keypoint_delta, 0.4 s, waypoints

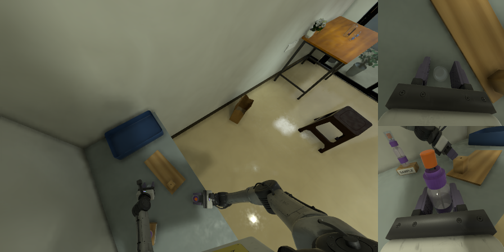R 37 934 -39, -100 9 3, 3 0 100, 38. L -263 958 35, -6 76 65, 100 0 10, 45. Base. Camera 987, 0 90 44, 100 0 0

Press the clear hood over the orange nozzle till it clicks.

R500500500501500537499500463 L500500500455500496544500504 B500500500
